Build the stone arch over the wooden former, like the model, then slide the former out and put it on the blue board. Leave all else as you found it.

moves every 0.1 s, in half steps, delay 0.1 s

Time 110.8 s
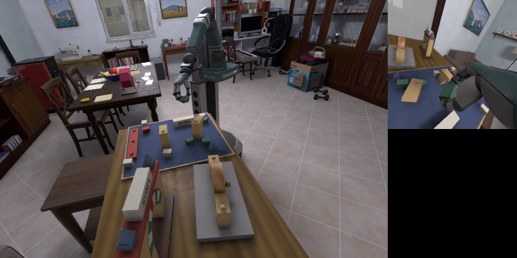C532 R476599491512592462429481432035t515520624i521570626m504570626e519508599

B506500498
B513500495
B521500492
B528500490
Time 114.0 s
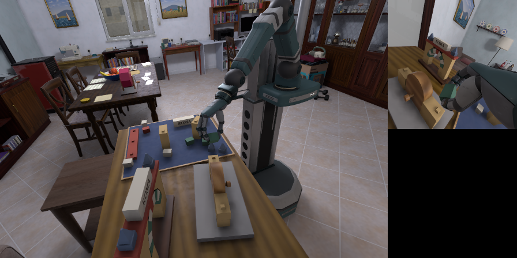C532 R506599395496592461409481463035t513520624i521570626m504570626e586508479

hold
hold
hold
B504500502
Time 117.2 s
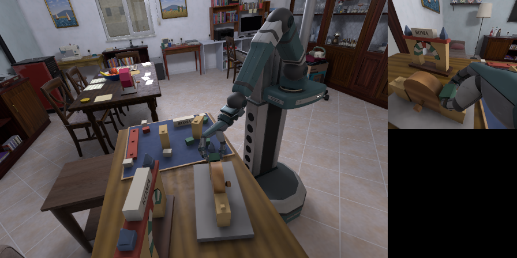C532 R506617386501578437400499497035t515520624i521570626m504570626e582517465

hold
R500500500
hold
R500504498
R499508496500500498500
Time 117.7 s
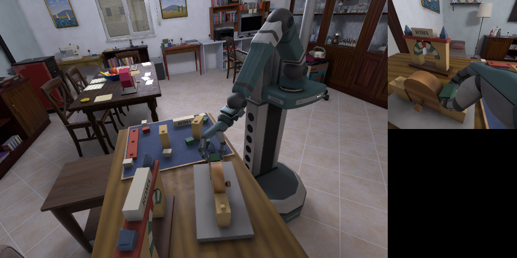C532 R506617386501578437400499497035t515520624i521570626m504570626e581517464

R501510494
R501508496
R500506498
R500506498
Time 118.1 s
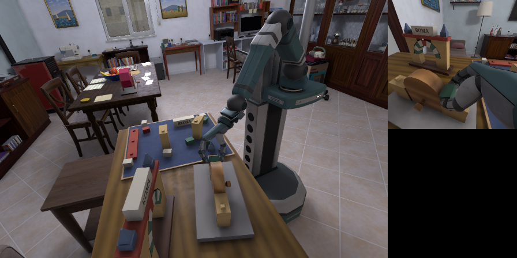C532 R506619385502577437400500497035t515520624i521570626m504570626e581518463

hold
hold
Rt501512498i500493498m500496499
Rt500504500i500497500m500499500
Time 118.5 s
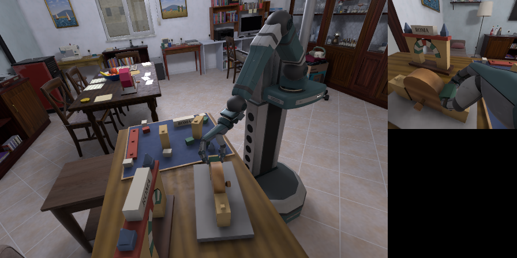C532 R506620385502577437400500497035t515520624i521570626m504570625e580519463

Rt500499500i500501500m500501500
Rt500497500i500503500m500503500
Rt500495500i500505500m500505500
Rt500490500i500514500m500513500
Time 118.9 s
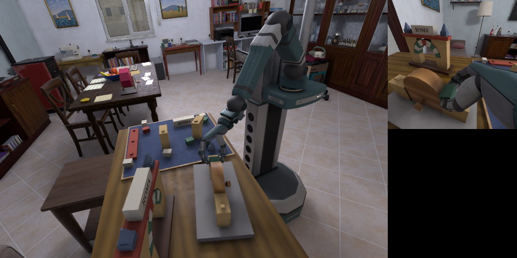C532 R506620385502577437400500497040t515517624i521572626m504572626e580519463

Rt500493500i500511500m500510500
Rt501497500i500506500
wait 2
R500498500
R500484500
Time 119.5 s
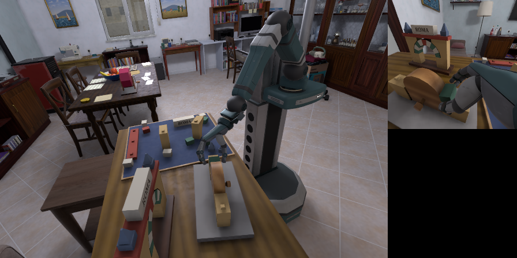C532 R506620385502577437400500497057t515511625i521582626m504583626e580519463

R500466500
R499448502502498501500
R493438506505496505500
R485442514511490512500
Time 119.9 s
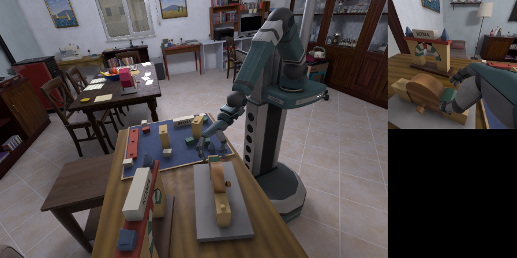C532 R506613385502578437400500497056t515511625i521582626m504583626e583516465

R476456522519486518500
R471470525521482522500
R471482525521482522500
R472490529521482522500
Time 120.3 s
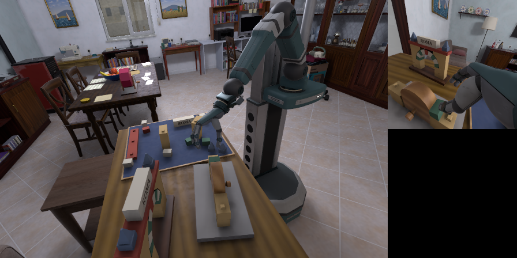C532 R501603390497585447402488486056t515511625i521582626m504583626e585512469

R470492530523484521500
R470494530523484521500
R470496532523484521500
R470496532523484521500
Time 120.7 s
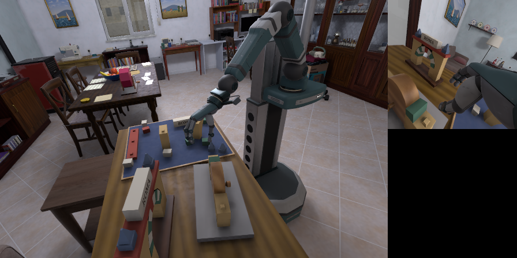C532 R494602397488592463408476469056t515511625i521582626m504583626e583511472

R468494532523484521500
R469496534525484521500
R469496534525484521500
R469496536525484521500
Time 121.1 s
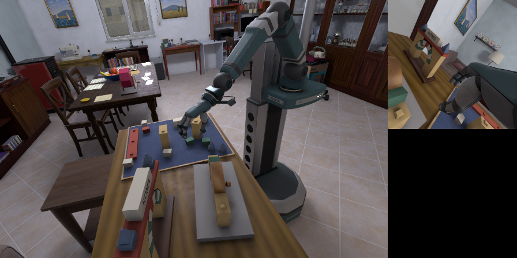C532 R487601405477595478418469453056t515511625i521582626m504583626e581512474

R469496536525486519500
R469498536525486519500
R469498536525486519500
R471498533524486517500
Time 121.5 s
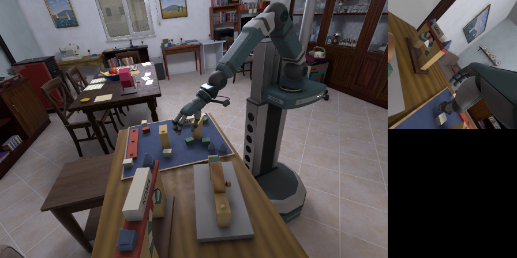C532 R480600412466594491427468440056t515511625i521582626m504583626e580512476

R473498533524486517500
R476498530522488515500
R479498525519490512500
R481498523515492511500
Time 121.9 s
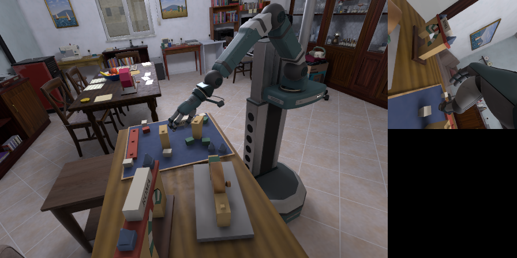C532 R474600419454589504438471427056t515511625i521582626m504583626e578512477

R484498520512494509500
R488498517512494507500
R491498512510496506500
R494500508505498503500
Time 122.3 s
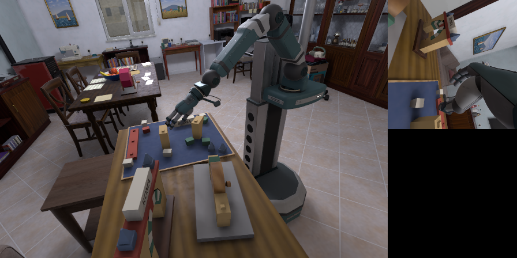C532 R470599424447584511445476420056t515511625i521582626m504583626e577513478

hold
hold
hold
B498500501
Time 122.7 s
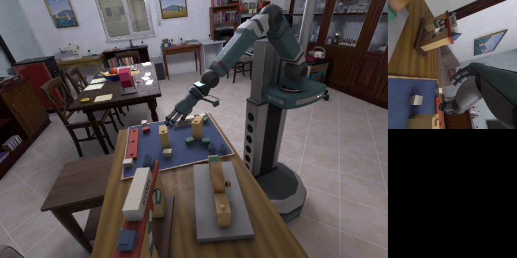C532 R469599425447584512445476420056t515511625i521582626m504583626e577513478

B494500503
B488500506
B481500508
B474500510
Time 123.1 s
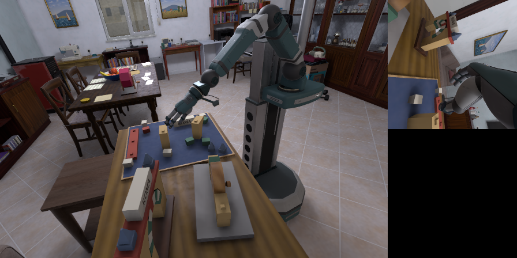C532 R469599426447584511446476419056t515511625i521582626m504583626e576513480

B468500513
B462499516
B457499519
B452499520
